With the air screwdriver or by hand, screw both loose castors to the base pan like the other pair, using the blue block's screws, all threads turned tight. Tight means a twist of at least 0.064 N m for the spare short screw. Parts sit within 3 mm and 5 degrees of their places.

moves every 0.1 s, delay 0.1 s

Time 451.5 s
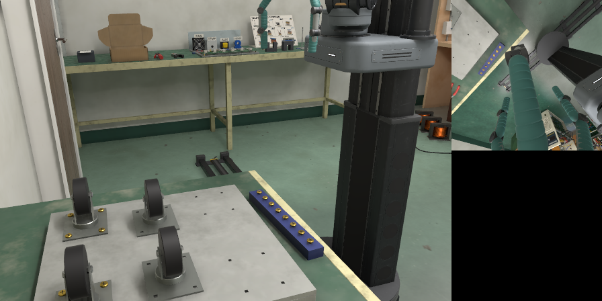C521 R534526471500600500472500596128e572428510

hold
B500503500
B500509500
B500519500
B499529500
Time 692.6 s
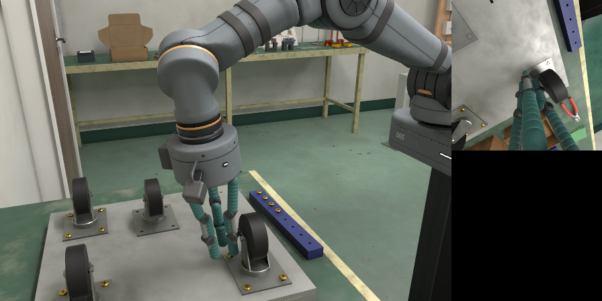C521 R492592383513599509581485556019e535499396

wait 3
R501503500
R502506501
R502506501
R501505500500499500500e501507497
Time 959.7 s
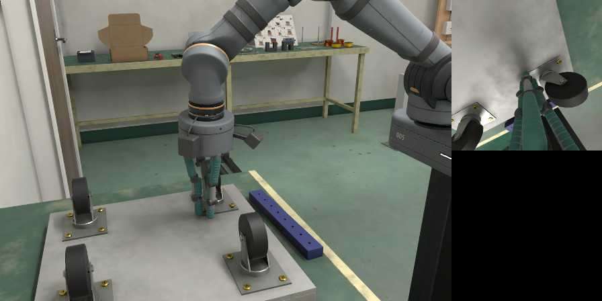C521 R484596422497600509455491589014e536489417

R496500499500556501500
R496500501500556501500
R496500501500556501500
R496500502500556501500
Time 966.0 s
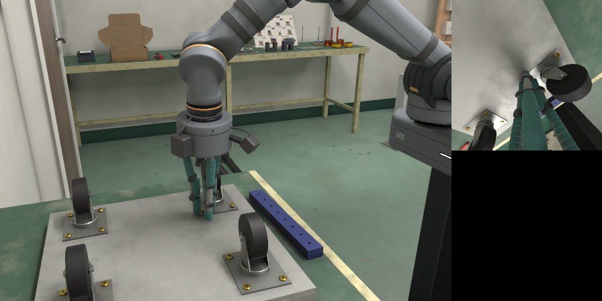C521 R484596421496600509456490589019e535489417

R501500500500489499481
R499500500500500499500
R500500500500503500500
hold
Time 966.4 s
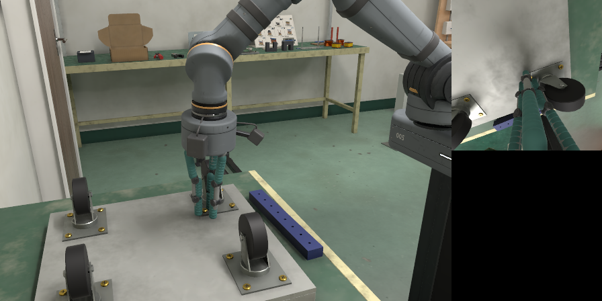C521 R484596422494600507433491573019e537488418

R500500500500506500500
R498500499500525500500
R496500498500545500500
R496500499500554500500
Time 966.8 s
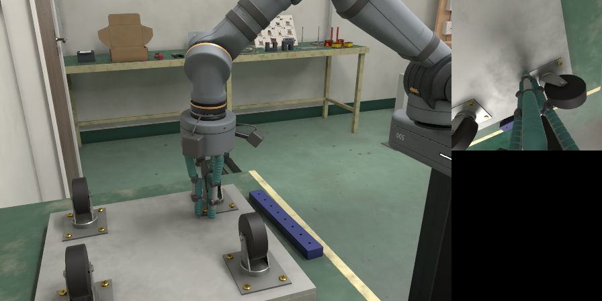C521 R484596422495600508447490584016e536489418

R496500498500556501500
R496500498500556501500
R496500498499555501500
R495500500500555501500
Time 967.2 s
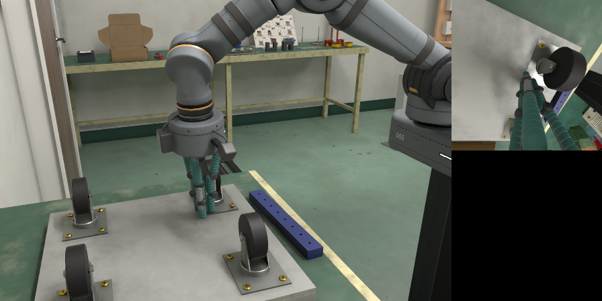C521 R482596422503599510527490596014e532495417

R496500501500556501500
R496500502500556501500e498512506
R496500502500552502500e499509506
R497500501501533502500e500504503
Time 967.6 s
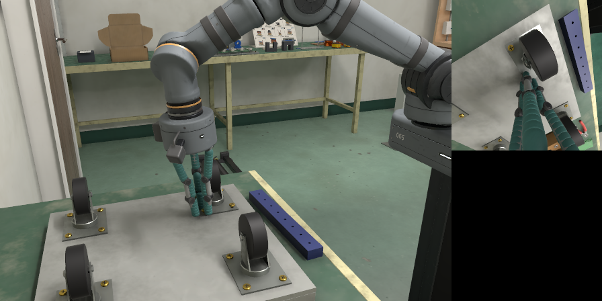C521 R481596423510599504589489544014e528500420

R497500500500512501510
R497500500500502501505
hold
R500500500
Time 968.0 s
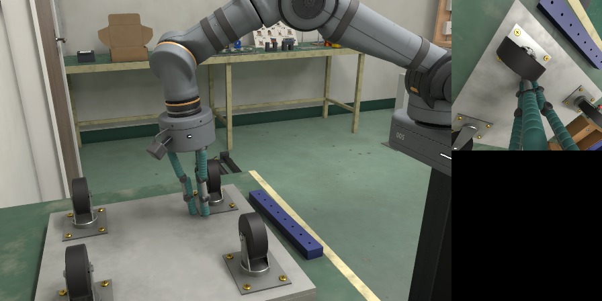C521 R481596423510600501598490516016e528501421

hold
hold
hold
R500500498500480500500
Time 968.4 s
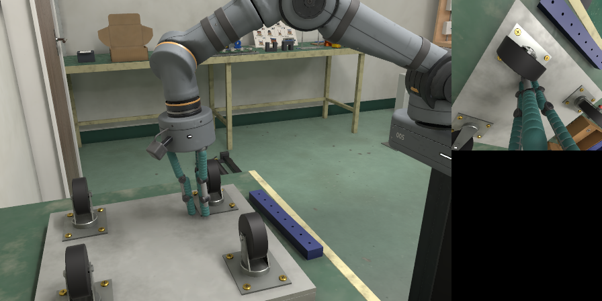C521 R481596423509600501598491516019e529501421

R500500497500460500500
R501500496500454500500
R502500497500454500500
R504500498500454500500
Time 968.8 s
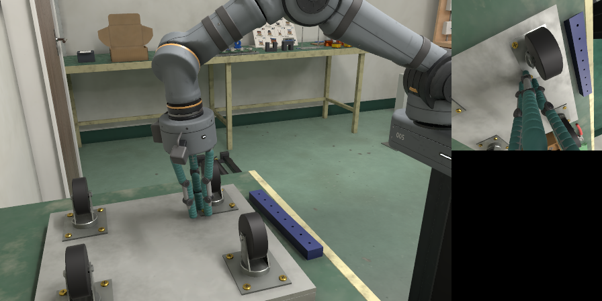C521 R481596422507600506575491566019e529499419

R504500498500454500500
R504500498500454500500
R504500499500454499500
R504500501500454499500
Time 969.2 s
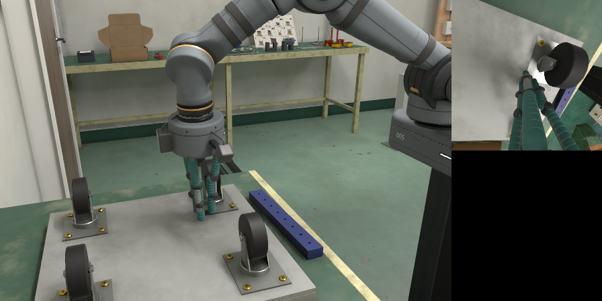C521 R483596421501600509514490599019e532494417

R503500502500457500500e508491501
R502500501500474500500
R501500500500492500481
R500500500500501500500
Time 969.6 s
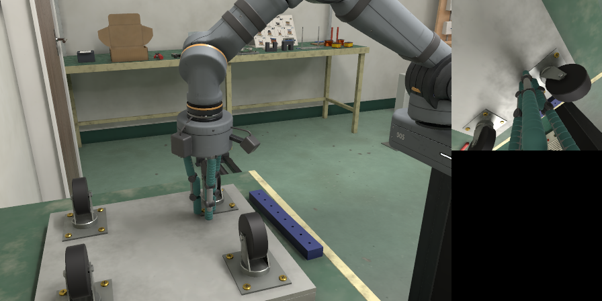C521 R484596422496600509466490593019e535490417

hold
R500500500500502499500
R500500500500506499500
R499500499500521500500
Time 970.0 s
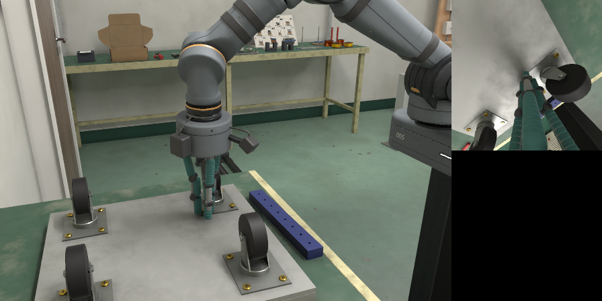C521 R483596422497600509468490594015e535490417

R498500499500537500500
R497500500500544500500
R497500500500546501500
R497500501500545501500
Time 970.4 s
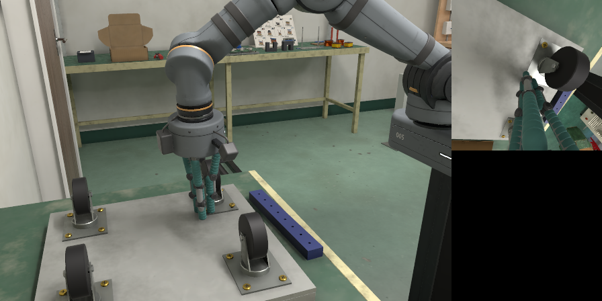C521 R482596421503600509522490597014e532494417

R497500502500545501500
R497500502500546501500e496511504
R498500503501546501500
R499500504501545500500
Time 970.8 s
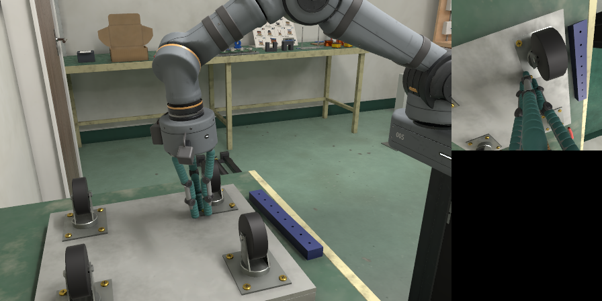C521 R481596422508600505579491561014e529498419

R500500504500542500500
R501499503500527500500
hold
hold
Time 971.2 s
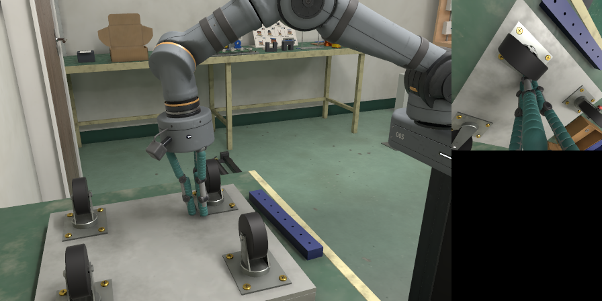C521 R480596423509600501598491517014e528501421

hold
hold
hold
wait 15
R502500499500483500510
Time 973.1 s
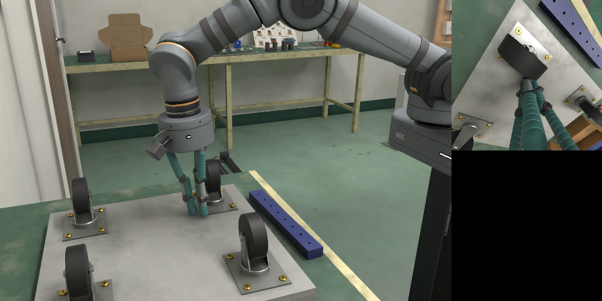C521 R480596423509600501598491516014e528501421

R502500498500466500506
R503500497501457499500
R502500497501453500500
R502500497500451500500
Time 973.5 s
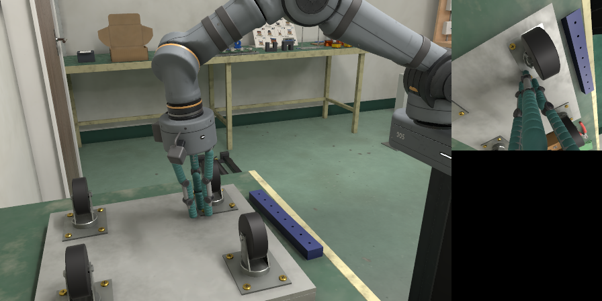C521 R481596422508600505583491555020e529499419

R504500497499451500500
R504500498500451500500e509492495
R505500499500451500500e511492496
R505500500500451499500
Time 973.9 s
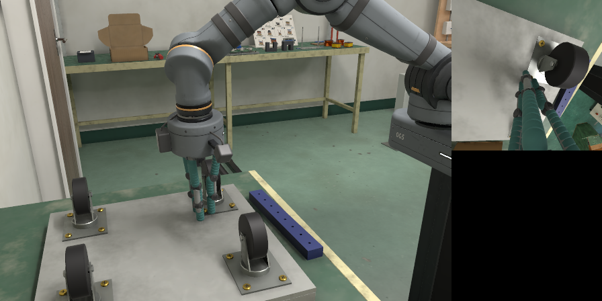C521 R482596421501600509515491598020e532494417

R504500502500452499500
R503500503500452500500
R503500503500455500500
R502500502500472500500
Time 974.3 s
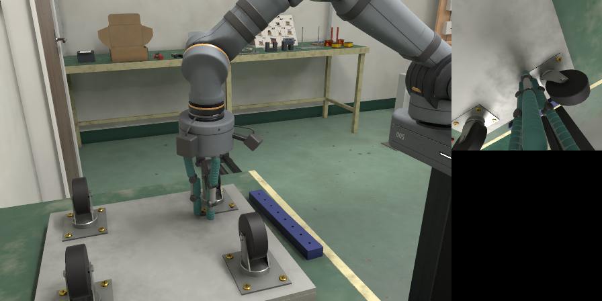C521 R484596422495600508445490583020e536490417

R500500500500491500480
R499500500500500499500
R500500500500502499500
R500500500500503500500
